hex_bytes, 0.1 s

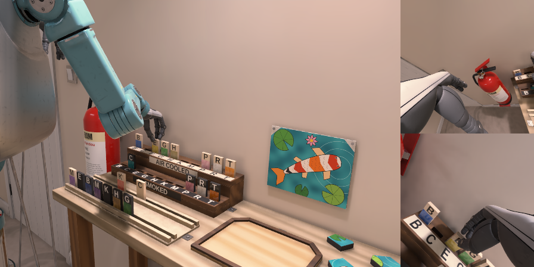R -165 341 1222, 11 98 15, 57 -19 80, 11, tips 14 34 125, 21 59 126, 4 59 126. L -501 47 1156, 0 100 0, -9 0 -100, 96, tips 15 12 123, 21 -106 124, 4 -106 125. Base. Camera 489, 1 26 97, 100 -3 0

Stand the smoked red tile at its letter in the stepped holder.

7F17A673792080B692C9C800800800800800800800800800800800800800800800000800800800800800800800800800800800800
